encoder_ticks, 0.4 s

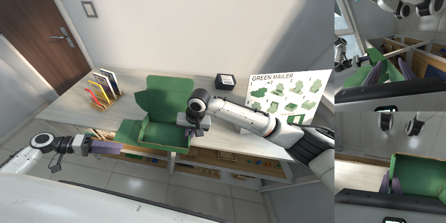R joints 65 18 -79 95 67 -94 72, 426 -35 806, 0 0 -100, -3 100 0, 8. L joints -34 44 21 106 111 -74 -4, 308 275 809, 27 -85 -46, -7 46 -89, 60. Torso joints 348. Base. Head 11 49. Camera 146 15 1314, 64 13 -75, 19 -98 0
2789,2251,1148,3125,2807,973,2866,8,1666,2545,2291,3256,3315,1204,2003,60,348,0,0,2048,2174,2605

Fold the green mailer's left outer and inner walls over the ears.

2787,2250,1145,3124,2805,975,2865,0,1789,2439,2190,2994,3411,1096,1813,60,348,0,0,2048,2174,2605
